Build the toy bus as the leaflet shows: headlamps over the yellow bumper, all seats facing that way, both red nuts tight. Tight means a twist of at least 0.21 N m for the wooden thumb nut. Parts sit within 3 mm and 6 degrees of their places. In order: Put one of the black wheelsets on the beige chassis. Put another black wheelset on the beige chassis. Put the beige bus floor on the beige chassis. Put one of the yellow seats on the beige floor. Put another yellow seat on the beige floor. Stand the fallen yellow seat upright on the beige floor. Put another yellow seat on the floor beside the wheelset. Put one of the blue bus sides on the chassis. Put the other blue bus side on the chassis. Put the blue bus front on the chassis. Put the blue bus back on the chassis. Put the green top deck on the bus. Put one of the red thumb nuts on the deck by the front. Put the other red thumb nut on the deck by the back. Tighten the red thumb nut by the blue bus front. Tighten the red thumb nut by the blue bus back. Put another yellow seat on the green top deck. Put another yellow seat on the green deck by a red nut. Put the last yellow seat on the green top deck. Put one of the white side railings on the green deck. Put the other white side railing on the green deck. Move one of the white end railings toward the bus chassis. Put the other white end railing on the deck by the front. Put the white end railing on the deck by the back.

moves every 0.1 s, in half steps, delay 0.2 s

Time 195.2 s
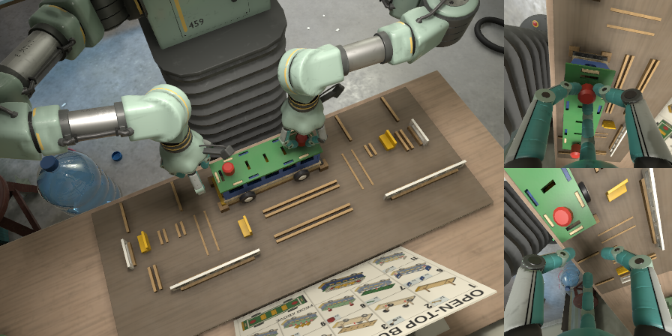C563 R455685342500600500439500421046t500469647i527516647m473515646e390607326 L510693365500600501588500452021t500517646i517490646m484490646e574631392

R559496527
R532498517
R516498509
hold
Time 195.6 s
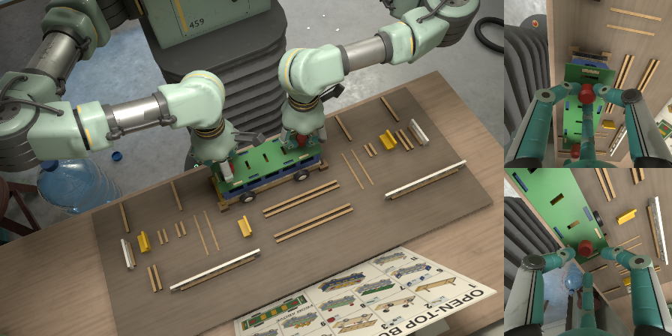C563 R466685347500600501438500421046t500469647i527516647m473515646e401608324 L510693365500600500588500452021t500517646i517490646m484490646e574631392

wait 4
R499498502
R497498500
hold
hold
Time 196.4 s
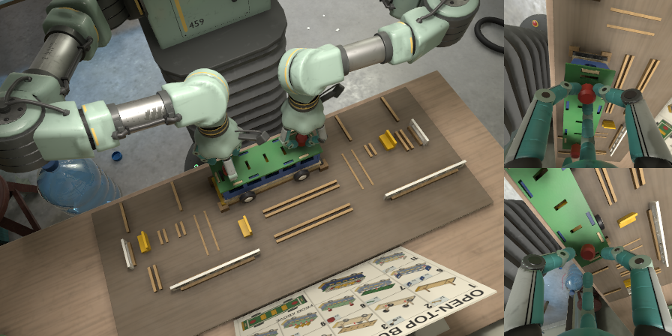C563 R467685348500600501438501421046t500469647i527516647m473515646e403608324 L510693365500600500588500452021t500517646i517490646m484490646e574631392

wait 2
R499510502
R499522502499500502500
R499534502
R500536503
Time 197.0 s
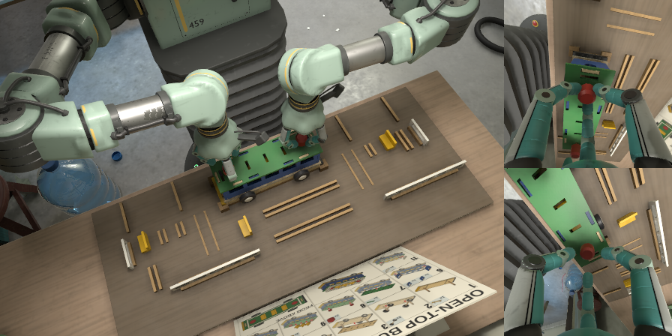C563 R467685347500600501438501421046t500469647i527516647m473515646e403608324 L510693365500600500588500452021t500517646i517490646m484490646e574631392

R500532503
R500524503
R500514503
R500506503
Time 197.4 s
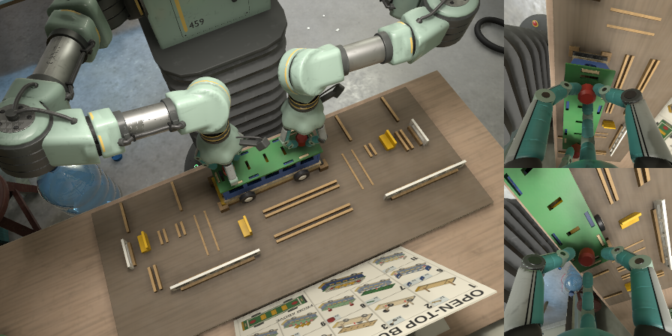C563 R467691347499600500438500421046t500469647i527516647m473515646e404612323 L510693365500600500588500452021t500517646i517490646m484490646e574631392

hold
hold
hold
Rt500505500i497498500m503498500 L500498503
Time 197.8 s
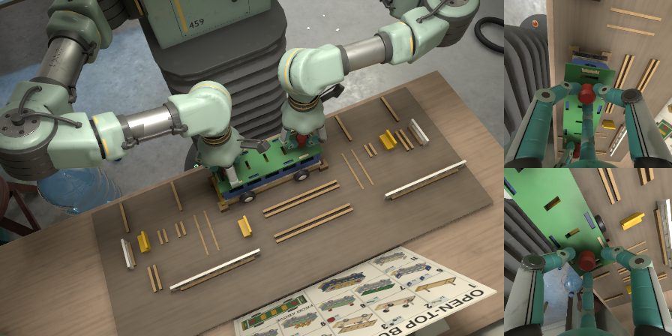C563 R467693347499600500438500421046t500469647i527516647m473515646e405613323 L510693365500600500588500452021t500517646i517490646m484490646e574631392

R499498502498500499500t500513500i490494500m510494500 L499496504
Ri490494500m510494500 L499498504
Rt500512500i489494500m511494500 L499502504500508500500
R499500502t500502499i499499499m501500499 L498502503500546500500
R499502502500506500500t500505497i497498497m504498497 L498502503500590500500t501491496i487508494m511506495
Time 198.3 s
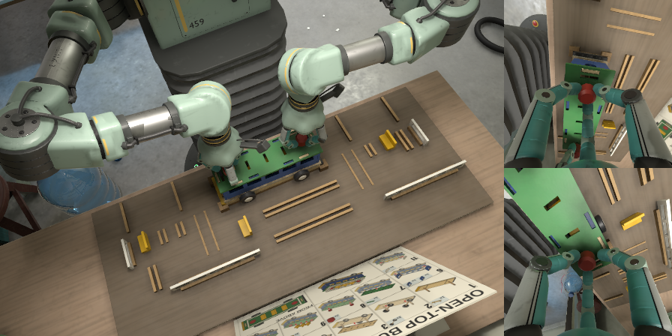C563 R467693347500600500438500421029t500479647i520511647m480511647e405613323 L510693365500600500588500452021t500517646i517490646m484490646e574631392

R499504502500544500500t500509494i492495494m508495494 L498502503500628500500t501490495i486509493m513506494
R499502502500586500500t500511495i489493494m511493494 L499502504500646500500t501490495
R499500502500622500500i490494495 L499502504500652500500t501490495
R499500502500638500500 L500502503500654500500t501490495
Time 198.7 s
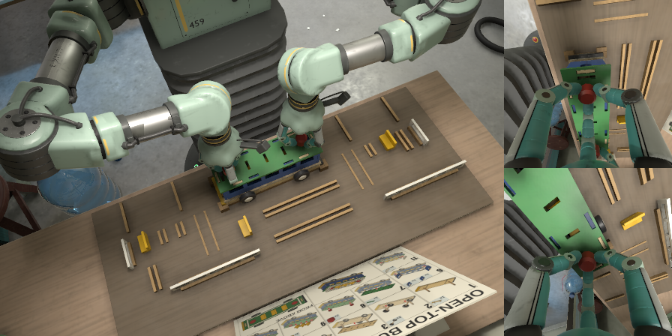C563 R467693347500600500435500424023t500481646i517510645m484510645e405614323 L510693365500600500566500425021t500518646i516490646m483491646e574628392

R500500500500644500500m509493496 L500502503500654500500
R500498500500644500500 L500500503500654500500
R500498500500646500500 L500500503500656500500
R499498502500646500500 L500500503501656498500
